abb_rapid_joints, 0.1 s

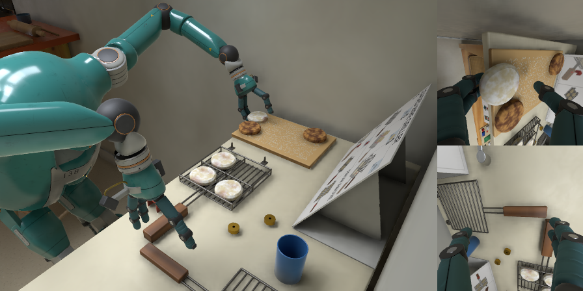R joints 149 73 -109 109 -79 71 76, 551 -193 114, 27 -2 -96, -93 24 -27, 126, tips 0 -75 146, 12 74 147, -12 74 147. L joints 101 118 -88 110 -76 32 -2, 531 473 35, 60 -15 -79, 76 -20 62, 80, tips 0 49 146, 12 -47 147, -12 -48 147. Torso joints 347. Base. Camera 832 -554 608, -34 76 -56, 91 41 0
T_ROB_R: MoveAbsJ [149.2,73.4,-109.3,108.8,-78.9,70.9,75.8], vmax, fine, tool0;
T_ROB_R: g_MoveTo 126.1;
T_ROB_R: Set_thumb [0.0,-74.9,145.6];
T_ROB_R: Set_index [11.5,73.7,146.7];
T_ROB_R: Set_middle [-11.5,73.7,146.7];
T_ROB_L: MoveAbsJ [100.7,118.4,-88.5,110.5,-75.9,31.6,-2.2], vmax, fine, tool0;
T_ROB_L: g_MoveTo 79.8;
T_ROB_L: Set_thumb [0.0,49.2,145.9];
T_ROB_L: Set_index [11.5,-47.3,147.1];
T_ROB_L: Set_middle [-11.5,-48.1,147.0];
Set_torso [347.2];
Set_base [0.0,0.0,0.0];

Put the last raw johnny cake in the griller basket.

T_ROB_R: Set_index [11.5,73.6,146.8];
T_ROB_R: Set_middle [-11.5,73.6,146.8];
T_ROB_L: MoveAbsJ [100.8,119.5,-88.4,111.2,-75.2,29.8,-2.7], vmax, fine, tool0;
T_ROB_L: g_MoveTo 80.1;
T_ROB_L: Set_thumb [0.0,49.7,146.0];
T_ROB_L: Set_index [11.5,-47.0,147.1];
T_ROB_L: Set_middle [-11.5,-47.8,147.0];
Set_base [0.1,0.0,0.0];
